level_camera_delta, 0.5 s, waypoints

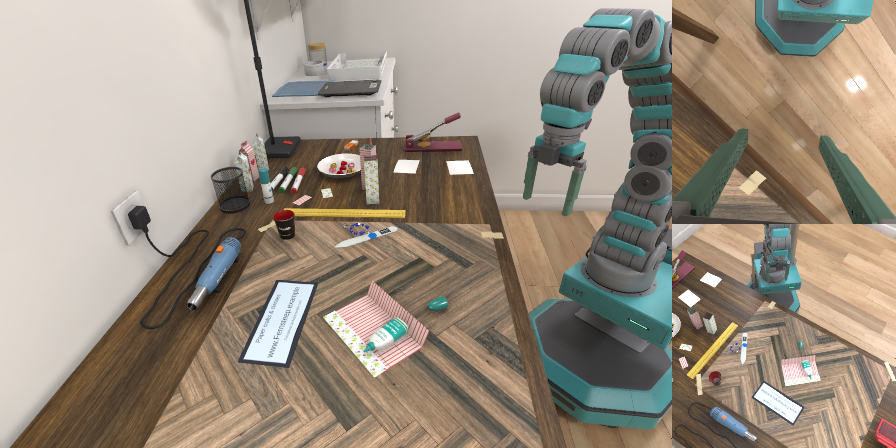R 405 466 746, -1 100 -1, 54 0 -84, 80. Camera 1288, -5 54 84, 100 9 0

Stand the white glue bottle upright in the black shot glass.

R420480430481575508484
